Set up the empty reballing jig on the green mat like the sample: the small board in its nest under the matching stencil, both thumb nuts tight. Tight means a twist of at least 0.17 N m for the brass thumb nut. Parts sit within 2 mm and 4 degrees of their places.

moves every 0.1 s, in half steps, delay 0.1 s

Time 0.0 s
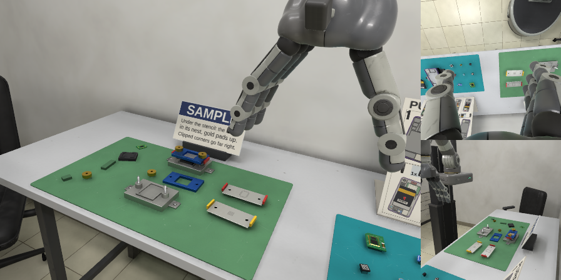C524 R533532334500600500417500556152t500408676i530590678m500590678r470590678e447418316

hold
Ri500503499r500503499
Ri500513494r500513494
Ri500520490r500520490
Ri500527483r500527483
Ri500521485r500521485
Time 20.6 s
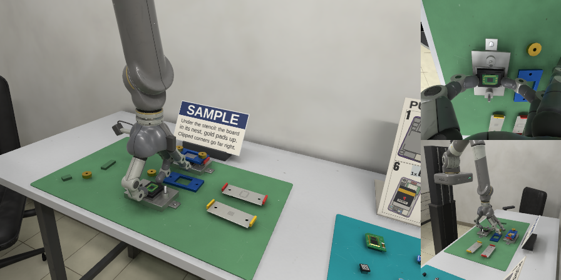C524 R469600400500600501545499589043t500464658i530624658m500530660r470620661e448437378

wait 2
Rt500502499i500501499m500496499r500502499
Rt500499500i500499500m500499500r500501500
Rt500499502i500499500m500502500
Rt500498504i500500501m500503500
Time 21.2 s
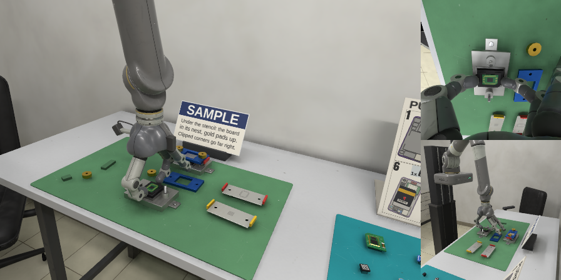C524 R469600400500600501545499589043t500464658i530624657m500530660r470620661e448437378

Rt500500501i500501500
Rm500502500
R500500500t500500499
Rt500500499
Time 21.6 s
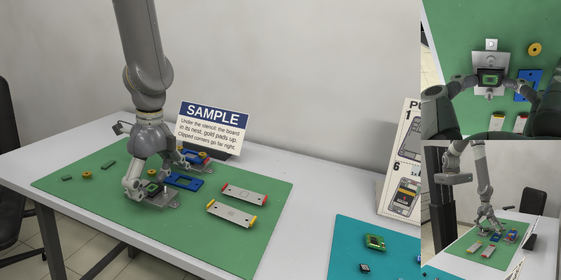C524 R469600400500600501545499589047t500463660i530624658m500533660r470619662e448437378

R500492500
R500480500m500502501r500502498
R500472500i500500499r500504497
R500474500i500501499r500505496
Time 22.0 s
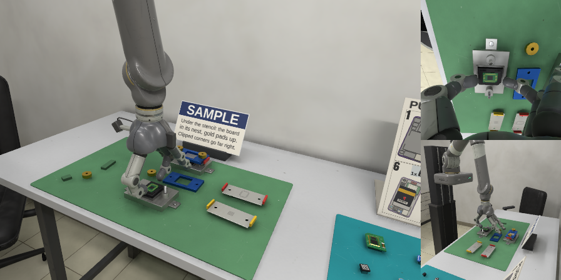C524 R469597400501600501545499589048t500463659i530623658m500535661r470619662e447434377

R500484500m500501501r500505495
Rr500503497
Rt500499500r500503497
Rr500503497
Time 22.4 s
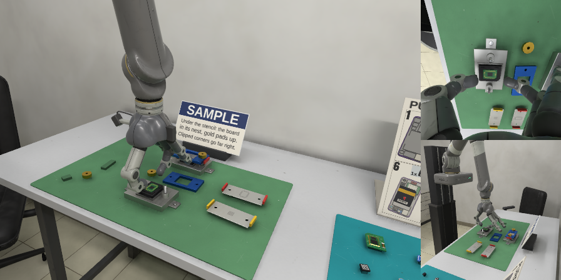C524 R469595400500600501545499589050t500463659i530625657m500536662r470621661e446432376

hold
R509494499500494500500t500496507m500508512
R524486500500482500500t500483517m500516517r500503497
R547484504500464500500t500479515m500517512r500503497
R571488507500444500500t500475509m500523505r500503497
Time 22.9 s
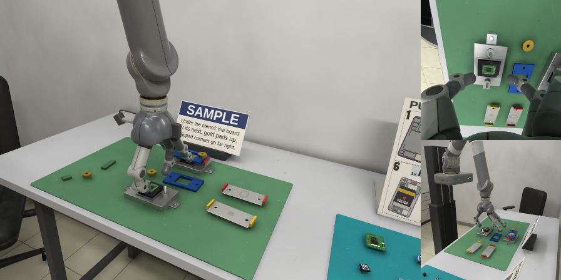C524 R473593400500600501535499594073t500452671i530625657m500549676r470618662e447432374

R589492506498430501500t500475502m500523501r500507494
R597494506500424500500
R599496507500422500500t500491499r500507493
R601496508500422500500t500496500r500503497
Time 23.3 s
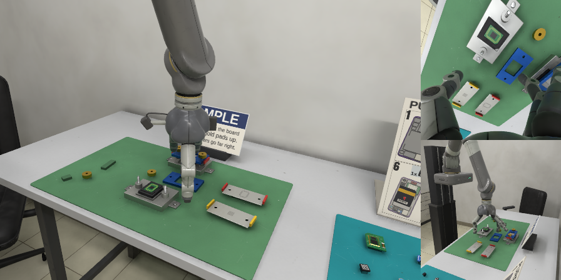C524 R496591402500600500473500596125t500425676i530625657m500573678r470624658e459439361

R601496508502422499500r500502498
R599498507502422499500t500499500r500503498
R589500506501430497500r500504496
R578504507501440497500r500502498
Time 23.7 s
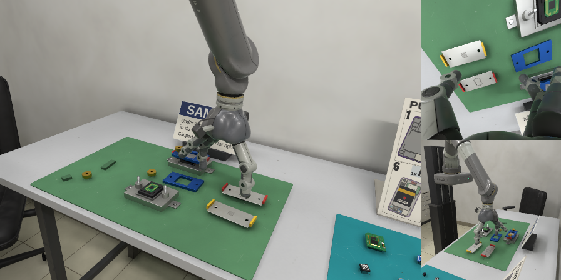C524 R515590403499600500429500570127t500423676i530625657m500574678r470623658e467449354

R558510506500454500500
R537516504500468500500
R520514501501482497500
R508506502
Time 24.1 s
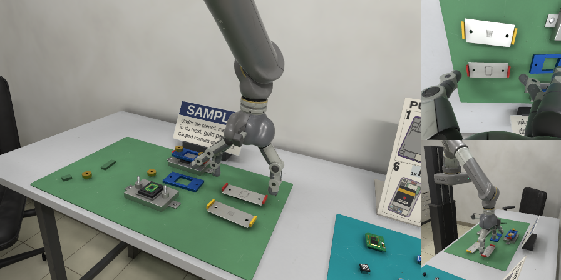C524 R526593404499600500410499543127t500423676i530625657m500574678r470625657e472460352

hold
hold
hold
hold
R500516500
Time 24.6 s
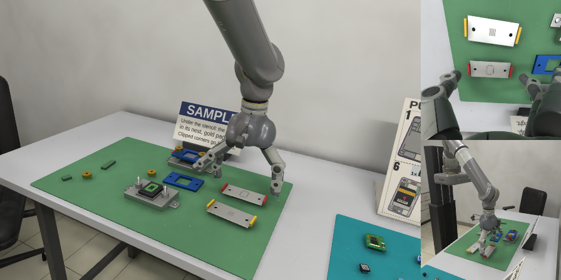C524 R527593404500600500410500543127t500423676i530625657m500574678r470625657e472460352

R502532499
R502536499
R501528502
R498516501
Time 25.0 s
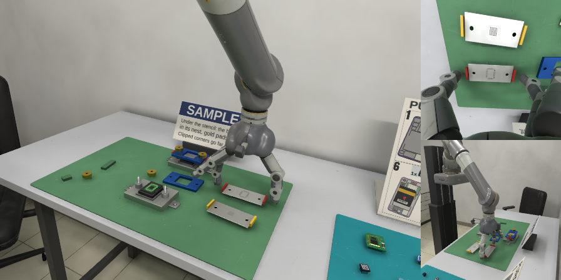C524 R527600404500600500410500543127t500423676i530625657m500574678r470625657e473466354

hold
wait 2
Rt500505500m500495500
hold
Rm500495500
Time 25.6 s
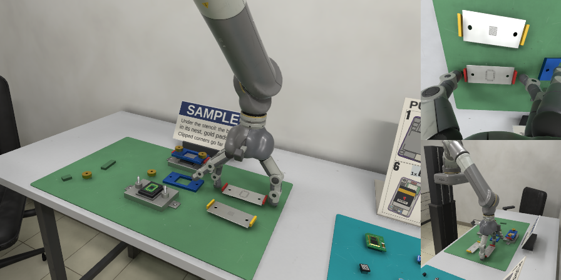C524 R527601404500600500410500543123t500425676i530625657m500571678r470625657e473466354

Rt500503500m500494500
Rm500494500
Rt500503500m500494500
Rt500503500m500494500
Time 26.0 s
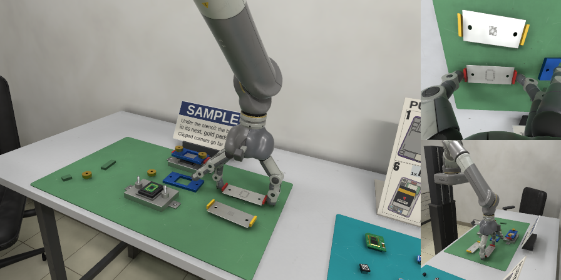C524 R527601404500600500410500543113t500429676i530625657m500565678r470625657e473466354

Rt500499500m500499500
Rt500502501i500498502m500494501r500498502
Rt500506501i500493506m500489501r500493506
R500496500i500493506m500490501r500493506
R502486499t500508500i500492506m500489500r500492506
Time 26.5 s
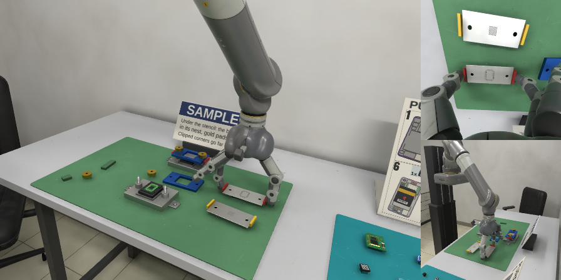C524 R527601404500600500410500543110t500429676i530621660m500562678r470621660e473466354

R494474499i500492506m500490500r500492506
R482464498i500492506r500492506
R459462497i500492505r500492505
R428470494i500492505m500489500r500492505
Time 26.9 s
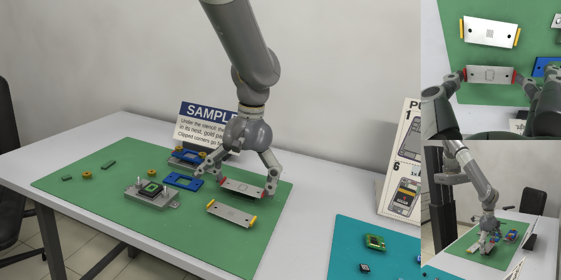C524 R524595404501600500410500543109t500430676i530611667m500563678r470612667e472461353

R405478493498502501500i500492505r500492505
R395482492i500492505r500492505
R392484492i500493504r500493504
R392484492
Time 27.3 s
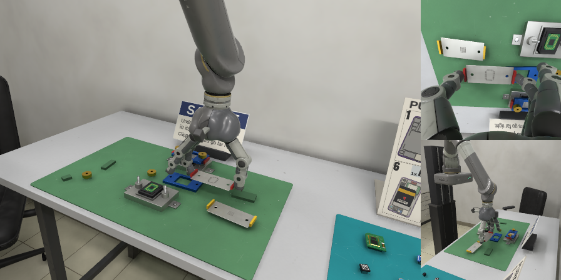C524 R500589402501600500410501544109t500430676i530600674m500562678r470601674e464442353

R394486491
R395488492
R405492493
R419498492t500507501i500498500r500498500
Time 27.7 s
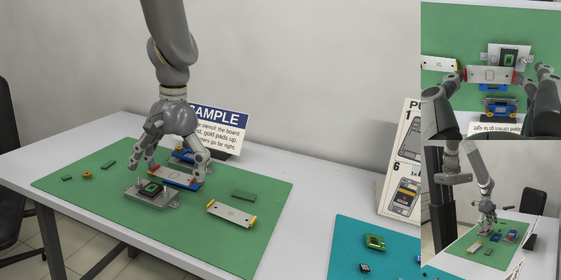C524 R477587400501600500410501544109t500430676i530599675m500562678r470599675e455431358

R441508495
R467516498i500498501r500498501
R487518499i500498501r500498501
hold
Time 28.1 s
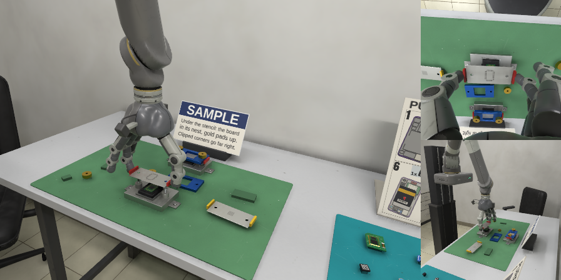C524 R469590400500600500410500544109t500430676i530596676m500562678r470596676e452430363

hold
hold
hold
hold
R501504502
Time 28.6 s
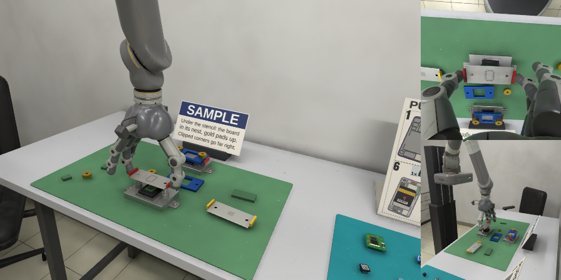C524 R469590399500600500410500544109t500430676i530595676m500562678r470595676e452430363

R499510503
R498512501
R500510500
R500514500
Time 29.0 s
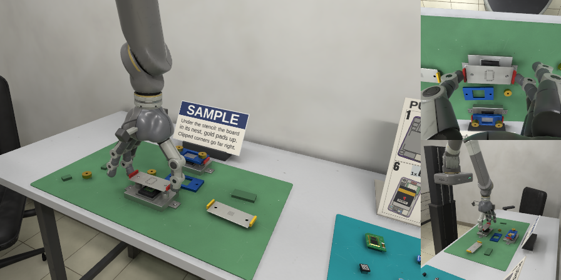C524 R469592400500600499410500544109t500430676i530595676m500562678r470595676e453432364

R500518500
R500518500
R500514500
hold
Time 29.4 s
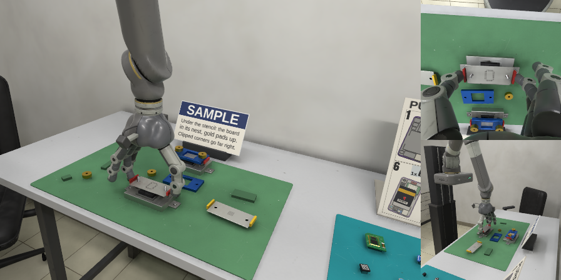C524 R469596400500600500410500544109t500430676i530595676m500562678r470595676e454434366

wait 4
Rt500504500m500495500
Rt500501500m500500501
Rt500498500m500501500
Rt500497501m500502500
Rt500496501m500503500
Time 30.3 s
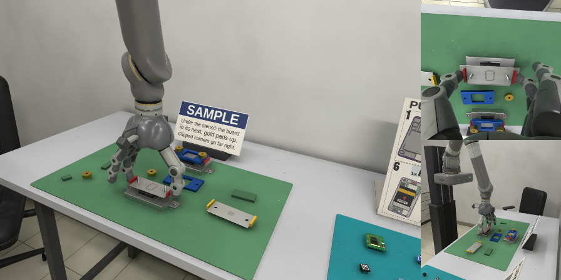C524 R469596400500600500410500544113t500428676i530595676m500564678r470595676e454435366

Rt500494501i500509496m500508500r500508496
Rt500495500i500517491m500510500r500517491
Ri500517490r500517490
Rt500500499i500515490r500516489
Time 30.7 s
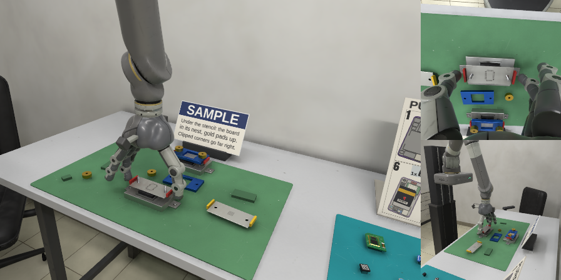C524 R469596400500600500410500544127t500422676i530607671m500573678r470607670e454435366

Rt500501499i500514490r500514489
R500490500i500511492r500511492
R500474500
R499466498i500503497r500503498
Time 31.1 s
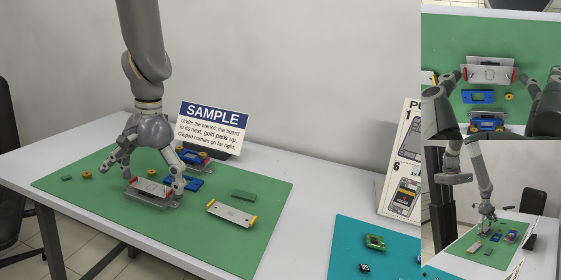C524 R469593400500600500410500544129t500423676i530623658m500575678r470624658e453433365

R499470498
R500480500i500502498
R501490502i500504496
Rr500501499
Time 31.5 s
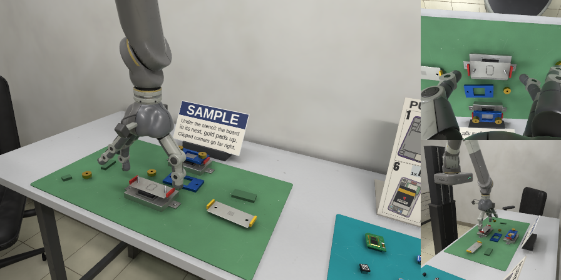C524 R469589400500600500410500544128t500423676i530622660m500575678r470624658e452430362

hold
hold
R500494500t500508500i500503497m500491500
R501486502t500512500m500488500
R502480506m500488500
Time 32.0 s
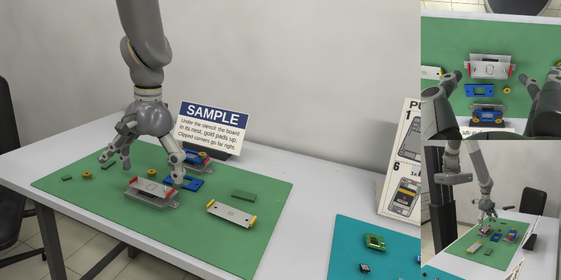C524 R469587400500600500410500544115t500429676i530621660m500567678r470623658e452429361

R505480511t500507500m500488500
R513488523501498502500t500505500m500488500
R515498533t500506500m500488500
R519512538501498502500t500508500m500488497
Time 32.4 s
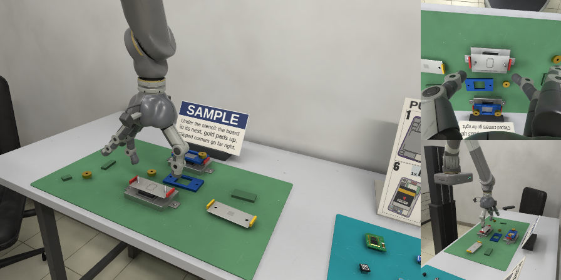C524 R471584404499600500410499543096t500436676i530621660m500555678r470623658e452428360

R521520541501496502500t500509500m500488491
R520526540t500509500m500487485
R518528536500496500500t500509500m500488486
R515526533t500509497m500489491
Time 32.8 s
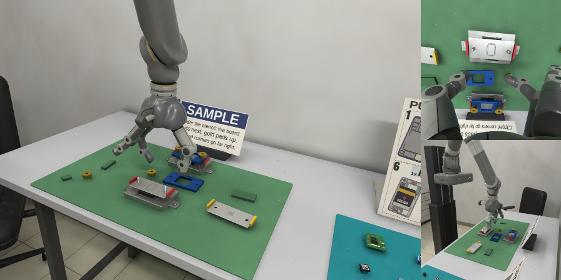C524 R475589412498600500409498541069t500445676i530621660m500537666r470623658e456435363

R513524530500498500500t500512490m500491496
R513522525503498501500t500512486m500497499
R511522519503498501500t500513485m500497500
R507518514t500510490
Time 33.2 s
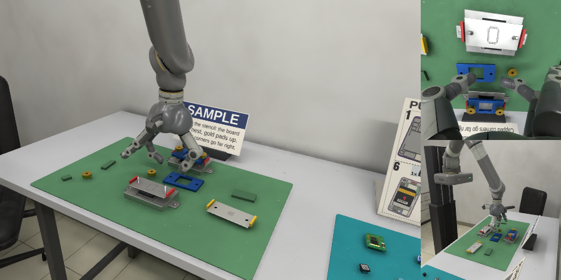C524 R478594419498600501408497540045t500460665i530621660m500528660r470623658e458442367

R505516511t500508495
R502514506t500506499
R502510503t500497505i500503498m500494498r500500499
R503504501t500494503i500504497m500499500r500501499
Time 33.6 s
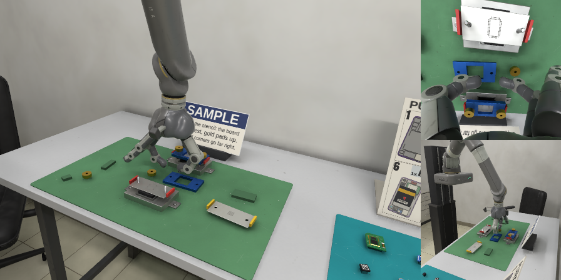C524 R479598421498600501408497539033t500469658i530622660m500525660r470623659e460447369

R500502500500498500500t500502500r500502498
Rm500503501
Ri500501499r500505496
hold
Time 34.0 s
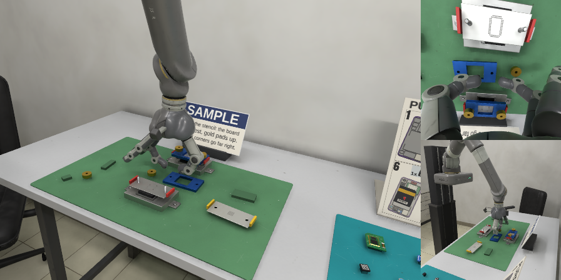C524 R479598421498600501408497538033t500470658i530623658m500526660r470622659e460447369

Rr500502498
hold
hold
R499514498
R501526497
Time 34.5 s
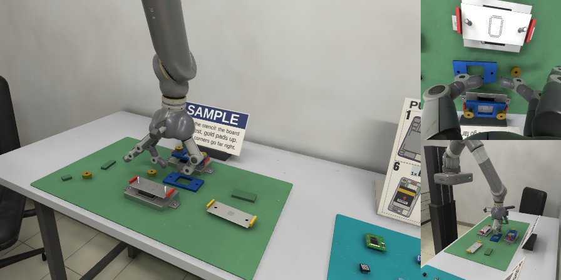C524 R479600421498600501408497539032t500471658i530623658m500526660r470624657e460448370

R500530500
R501524502
R500514500
hold
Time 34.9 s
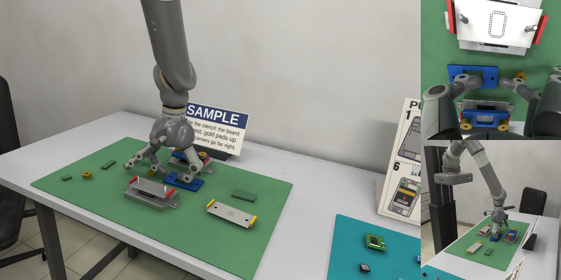C524 R479605421497600501408497538032t500471658i530623658m500526660r470624657e461452371

hold
Rt500504500m500496500
R500500500500502500500t500505500m500495500
Rm500495500
Rt500504500m500495500
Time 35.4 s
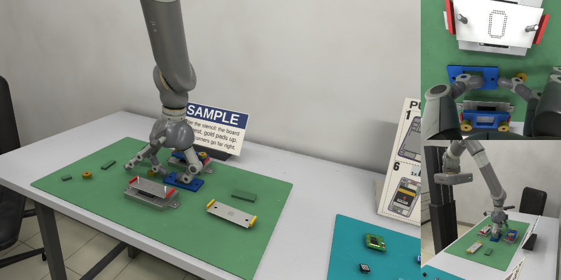C524 R479605421498600501408497539024t500475658i530623658m500522660r470624657e461452371

Rt500499500m500495500
Rm500499500
Rt500502498i500499500m500494497r500498502
Rt500507496i500496503m500489494r500493506
Rt500509495i500493506m500485492
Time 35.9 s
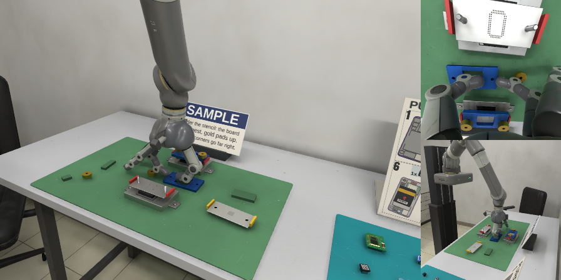C524 R479605421498600501408497539022t500474658i530622659m500520660r470624657e461452371

Ri500494505r500492506
R499498498t500511495i500495504m500484492r500492506
R500490500i500495504r500492506
R499478498r500492505
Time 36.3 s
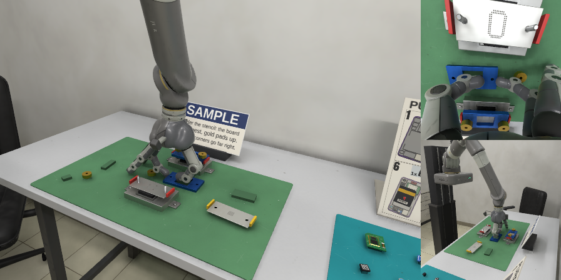C524 R479605421498600501408497539022t500475658i530613667m500520660r470615665e461452371

R489464491i500497502r500492505
R475452478500502500500r500493504e487452477
R457448459500504500500r500492504
R440452442500506500500
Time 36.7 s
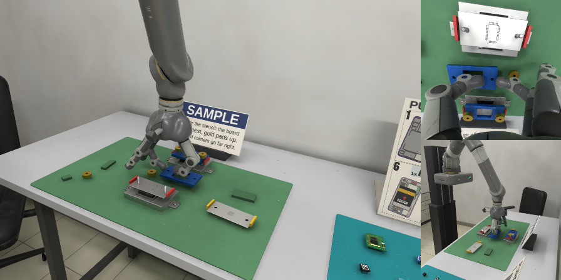C524 R475596417498600501409498540022t500475659i530607671m500520660r470604672e458441367

R436462439500506500500i500501499r500494503
R442474448498504501500r500494502
R462494466498504501500
R480510482
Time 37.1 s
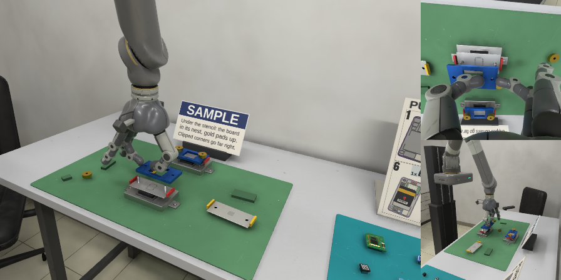C524 R463589406498600502410498543022t500475659i530604673m500520660r470597675e452431364

R493512493
hold
hold
hold
